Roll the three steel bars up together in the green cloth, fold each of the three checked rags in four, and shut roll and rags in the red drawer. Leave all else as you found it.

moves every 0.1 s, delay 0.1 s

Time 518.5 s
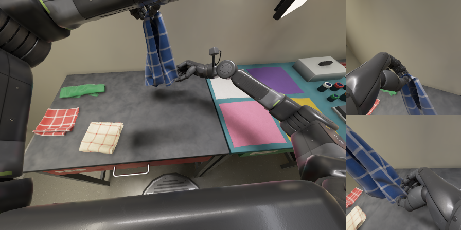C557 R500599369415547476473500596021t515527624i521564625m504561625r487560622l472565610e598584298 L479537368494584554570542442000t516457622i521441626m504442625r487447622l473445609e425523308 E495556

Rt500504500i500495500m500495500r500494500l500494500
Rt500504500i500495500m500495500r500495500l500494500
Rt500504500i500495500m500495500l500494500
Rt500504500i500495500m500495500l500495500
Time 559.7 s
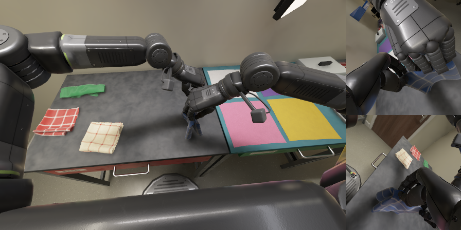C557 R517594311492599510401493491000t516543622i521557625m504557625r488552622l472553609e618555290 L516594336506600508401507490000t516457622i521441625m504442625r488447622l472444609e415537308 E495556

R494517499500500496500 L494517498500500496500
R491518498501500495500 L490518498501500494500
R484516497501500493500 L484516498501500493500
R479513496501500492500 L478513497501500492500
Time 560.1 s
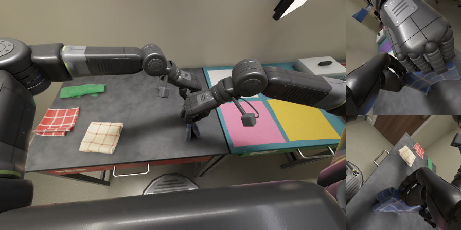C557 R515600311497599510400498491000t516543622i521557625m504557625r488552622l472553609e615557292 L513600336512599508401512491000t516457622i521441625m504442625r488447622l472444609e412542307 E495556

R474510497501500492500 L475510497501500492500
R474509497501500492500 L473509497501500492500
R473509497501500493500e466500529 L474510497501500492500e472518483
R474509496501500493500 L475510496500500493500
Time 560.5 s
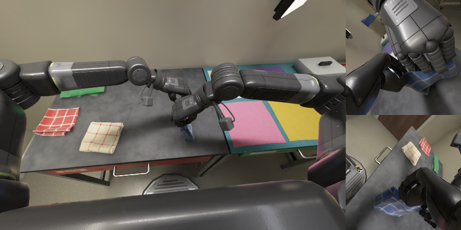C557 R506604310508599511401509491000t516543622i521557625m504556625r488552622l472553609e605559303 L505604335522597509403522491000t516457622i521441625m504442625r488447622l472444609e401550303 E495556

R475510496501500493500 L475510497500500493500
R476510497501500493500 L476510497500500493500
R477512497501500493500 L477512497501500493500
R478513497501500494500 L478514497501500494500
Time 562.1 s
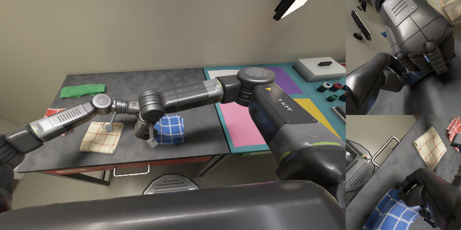C557 R476628307539591514409541491000t516543622i521557625m504556625r488552622l472553609e556567321 L475628332552585512415553492000t516457622i521441625m504442625r488447622l472444609e380582272 E495556

R489512498501500498500 L490512498
R493508498500500498500 L493509499500500498500
R496504498 L497504499500500499500
hold
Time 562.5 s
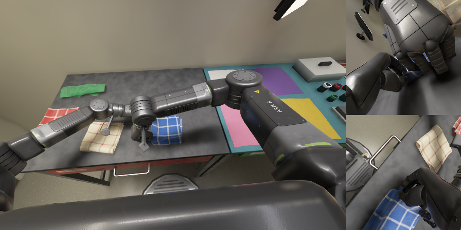C557 R472632307542589514411544492000t516543622i521557625m504556625r488552622l472553609e549569320 L471632332555583512417556492000t516457622i521441625m504442625r488447622l472444609e380586268 E495556

L501499499
R501499499
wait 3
R502499500 L502499500
hold
hold
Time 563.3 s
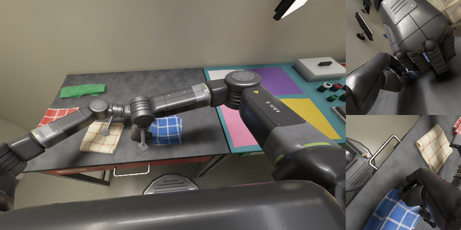C557 R472633307543589514411544492000t516543622i521557625m504556625r488552622l472553609e549569320 L471633332555583512418556492000t516457622i521441625m504442625r488447622l472444609e380586268 E495556

R501499499
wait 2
Rt500506498i500494498m500498499r499501500l500502500 Lt500496499i500506498m500502499r500498500l500499500
Rt500497500i500501499m500504500r499508500l500508501 Lt499505501i500499499m500497499r500492500l499493500
Rt499486502i500509500m500510500r500514500l500512501 Lt499515502i500492500m500491500r500486500l500491500
Rt499482502i500512500m500512500r500517500l500513500 Lt499518502i500490500m500489500r500489499l500487500
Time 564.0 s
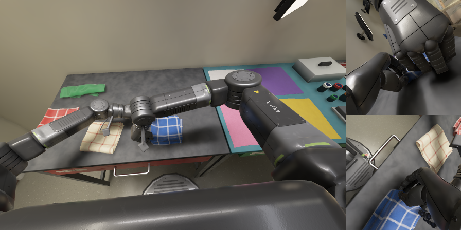C557 R472633307542589514411544492000t516542622i521557625m504557625r487553622l472555609e549569320 L471633332555583512417556492001t516458622i521442625m504442625r488445622l472443609e380587268 E495556

Rr500511500l501508500 Li500491501r500491500l501491500
Rl501507499 Ll500493500
Lm500499500l500497500
hold
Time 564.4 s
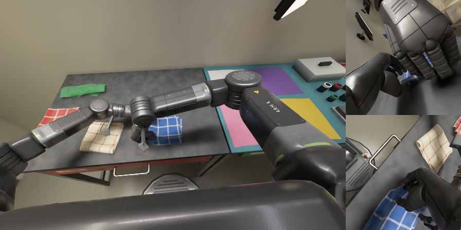C557 R472633307542589514411544492029t515525624i521569625m504569625r487569622l473568610e549569320 L471633332555583512417556492028t515475624i521431625m504431625r487432622l472430609e380587268 E495556

hold
hold
R498497499500500501500 L498496499500500501500
R495494498 L495493498
R492490498500500502500 L492489498500500502500
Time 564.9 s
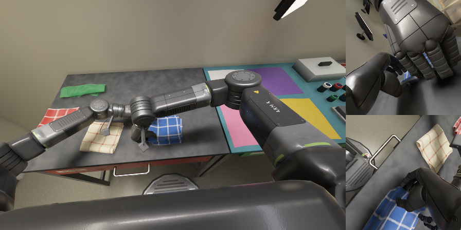C557 R472633307542589514410544492030t515524624i521569625m504569625r487569622l473571609e549569320 L471632332555583512417556492029t515476624i521431625m504431625r487431622l472429609e380586268 E495556

R491486498500500503500 L492487498500500503500
R495484499500500506500 L494484499499500506500
R499483499499500509500 L499483499499500509500
R503482500499500511500e521496502 L502481500499500511500
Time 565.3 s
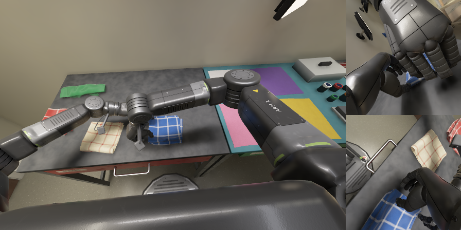C557 R469628307539591514409540491030t515524624i521569625m504569625r487569622l473571609e548568320 L468628331551585512415552492029t515476624i521431625m504431625r487431622l472429609e378582267 E495556

R503482499499500512500 L503481499499500511500e495473513
R503484499500500509500 L502483499500500509500
R502488499500500506500 L501487499500500507500
R501493500500500503500
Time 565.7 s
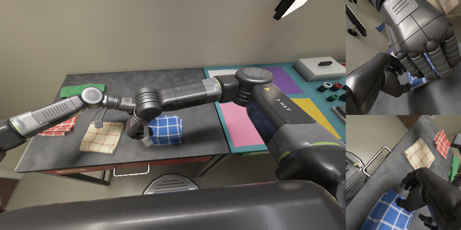C557 R469622307526596513404527491030t515524624i521569625m504569625r487569622l473571609e555567321 L467622332540591511409541491029t515476624i521431625m504431625r487431622l472429609e375573271 E495556

hold
R501499499
hold
hold
R507495501500504502500t500499500i500501500m500501500r500501500l500501500 L500495501499497501500t500506500i500494500m500494500r500493500l500494500
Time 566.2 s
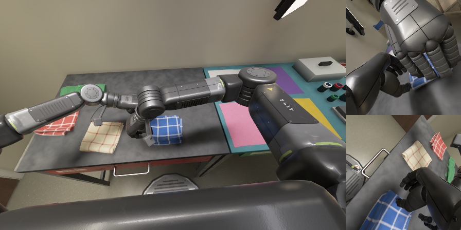C557 R469621307523596513403524491030t515524624i521569625m504569625r487569622l473571609e557567321 L467621332537592511408538491029t515476624i521431625m504431625r487431622l472429609e375571272 E495556

R512491503500507503500 L499491503499493502500t500511500i500488500m500489500r500488500l501490500
R520486507500512504500 L496485506498488503500t500516500i500484500m500484500r500484500l500484500
R525483508499515505500l500501500 L496482508498485504500t500518500i500483500m500483500r500483500l500483498
R528481510499517506500 L494481509497484504500t500518500i500483500m500482500r500483500l500484496
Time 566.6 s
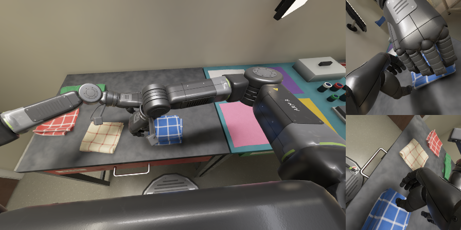C557 R472618308521597511402521499031t515524624i521570625m504570625r487570622l473572609e562566320 L466618333534593512408536484050t515485624i521420626m504420625r487420622l473418610e374568272 E495556

R528481511500517506500 L494482510497483505500t500517500i500487500m500484500r500486499l500487495
R528483512500517505500 L493483510497483504500t500511500i500491500r500489499
R528484512500518505500 L493484510498483504500i500495500
R528486513500518506500 L492486510498483504500r500497500e499479503
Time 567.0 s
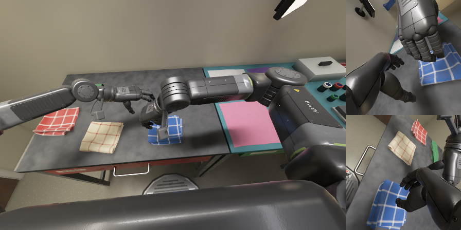C557 R482612312516599507403514520032t515524624i521570625m504570625r487570622l473572609e575565318 L463612337526596515412529463090t515507624i521402626m504400625r487401621l472401605e372560272 E495556

R528488513500517506500 L493487511497483505500
R528492513500517505500 L493490512497483504500
R528495513500517505500e530498485 L493492512497483504500
R528497514501517505500 L492494513497483502500
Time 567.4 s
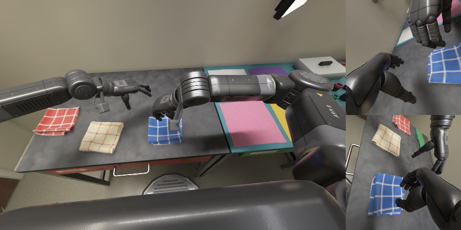C557 R492607317509600504409507542032t515524624i521570625m504570625r487570622l473572609e588565313 L460607341517597516421523443093t515508624i521399626m504399625r487398621l472400605e372553273 E495556

R528498515503517504500 L492494513497482502500
R528499516503517503500 L491496513497482501500
R528500517504518503500 L491496514498482501500
R528499517504518504500 L491497514497483500500
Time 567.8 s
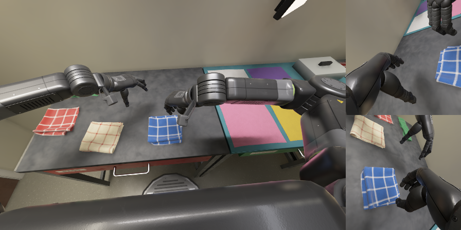C557 R502607323505600504421501561032t515524624i521570625m504570625r487570622l473572609e598565307 L456606346511598515435519426093t515508624i521399626m504399625r487398621l472400605e373553275 E495556

R528499517504518504500 L491497515497482501500
R528499518504517503500 L490497515497482501500
R527500519504517503500 L490497515498483501500
R527499520504517503500 L489497516497483500500
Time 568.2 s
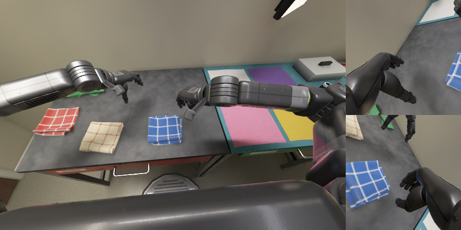C557 R512607330501600508437494578032t515524624i521570625m504570625r487570622l473572609e606566301 L452605352507599513454515413093t515508624i521399626m504399625r487398621l472400605e374554278 E495556

R527499521504517504500 L490497516497483501500
R527499521504517503500e513497488 L490497517497482501500
R527500522504518503500 L490497517498482501500
R527499523504518503500 L489498518498482501500e510495513
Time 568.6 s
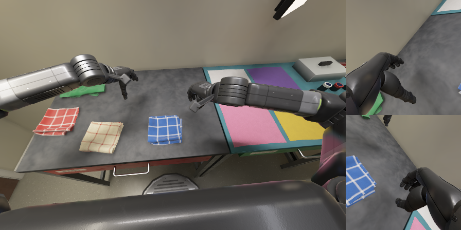C557 R522607339499599513456488589032t515524624i521570625m504570625r487570622l473572609e611566295 L448604358503599510475511404093t515508624i521399626m504399625r487398621l472400605e377554281 E495556

R527499523503517504500 L489498517497483501500e511496513
R525499522503516503500 L489498517497484501500e511498512
R524499520503515503500 L490498515497486500500e510499511
R518499516503512502500 L492499512498489500500
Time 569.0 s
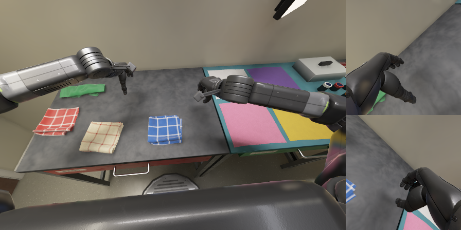C557 R532607348498598518478482596032t515524624i521570625m504570625r487570622l473572609e614566292 L443604365501600507497507400093t515508624i521399626m504399625r487398621l472400605e381553286 E495556

R513499511502509502500 L494499508499492501500
R507498506 L497498504500495501500
R503499502501502500500
hold
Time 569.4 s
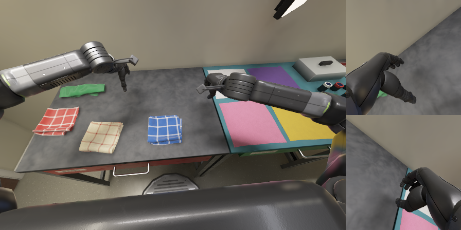C557 R537607353498598520491479597032t515524624i521570625m504570625r487570622l473572609e615566290 L441604369499600505509505401093t515508624i521399626m504399625r487398621l472400605e384553289 E495556

hold
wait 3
R499499498 L499499499
L498499499
hold
